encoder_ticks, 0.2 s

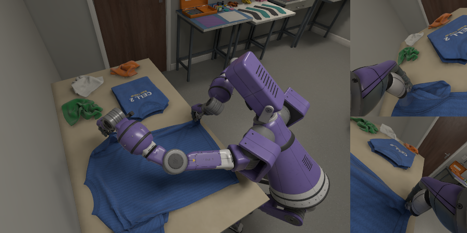R joints 148 4 -94 113 -104 104 -53, 451 71 850, 2 -1 -100, 94 -35 2, 0, tips 16 47 121, 18 59 126, 3 55 124, -13 51 122. L joints 131 54 -65 52 78 -73 -6, 684 469 917, 3 0 -100, -100 1 -3, 0, tips 15 -51 119, 19 -56 125, 3 -53 124, -12 -50 121. Torso joints 219. Base. Camera 50 745 1697, 43 -53 -73, -76 -65 2
3728,2094,973,3339,867,3227,1446,0,16,47,121,18,59,126,3,55,124,-13,51,122,3544,2667,1306,2638,2931,1214,1979,0,15,-51,119,19,-56,125,3,-53,124,-12,-50,121,219,0,0,2048

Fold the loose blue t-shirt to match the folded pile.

3730,2091,977,3341,872,3230,1449,0,20,72,106,20,35,115,5,47,119,-13,51,122,3556,2667,1309,2635,2929,1200,1976,0,20,-73,106,20,-34,115,5,-45,119,-12,-51,121,219,0,0,2048
